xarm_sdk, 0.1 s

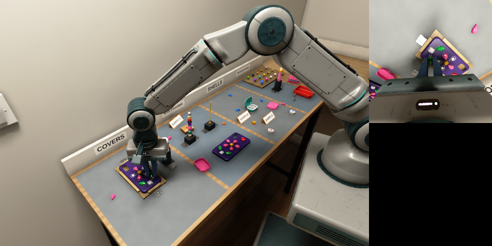R 572 304 43, 0 0 -100, 85 52 0, 11. Base. Camera 205 657 611, 44 -66 -61, -85 -53 -4
arm.set_servo_cartesian([571.9, 303.9, 42.7, 179.9, 0.0, 121.4])
arm.set_gripper_position(87)
base.move(0.0, 0.0, 0.0)

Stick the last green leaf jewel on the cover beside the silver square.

arm.set_servo_cartesian([572.4, 303.8, 32.9, 179.9, 0.0, 121.4])
arm.set_gripper_position(71)
